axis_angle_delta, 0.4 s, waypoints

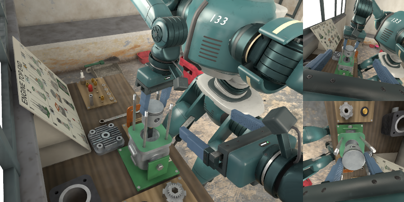R 323 108 968, 8 -4 -100, 98 20 7, 56. L 310 305 1074, 0 -96 -26, -100 0 -1, 110. Base. Camera 563 511 1366, -39 -67 -63, -89 45 6

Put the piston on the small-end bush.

right position: 0.1 -0.2 -3.5; rotation: -0.39 0.11 0.91 0.7; gripper: 5.0
left position: 0.1 0.0 -0.1; rotation: 0.52 0.82 0.24 0.3
base: -0.1 0.0 0.0
